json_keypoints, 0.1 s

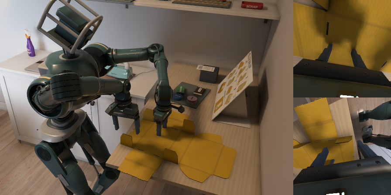R 344 -117 1013, 12 -1 -99, -99 11 -12, 92. L 464 38 930, 0 0 -100, -15 -99 0, 60. Base. Camera 692 -993 1726, -25 83 -51, 95 30 3
{"right": {"points": [330.0, -115.3, 1132.5, 399.3, -122.9, 1019.8, 288.7, -110.5, 1006.7]}, "left": {"points": [464.4, 37.7, 1049.8, 457.9, -1.7, 929.7, 470.1, 77.4, 929.8]}, "base": [0.0, 0.0, 0.000]}

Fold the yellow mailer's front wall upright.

{"right": {"points": [332.4, -112.3, 1103.6, 400.4, -123.3, 990.5, 290.4, -106.2, 978.1]}, "left": {"points": [465.0, 37.0, 1035.8, 457.2, -2.4, 915.9, 469.4, 76.7, 915.8]}, "base": [0.0, -0.1, 0.000]}
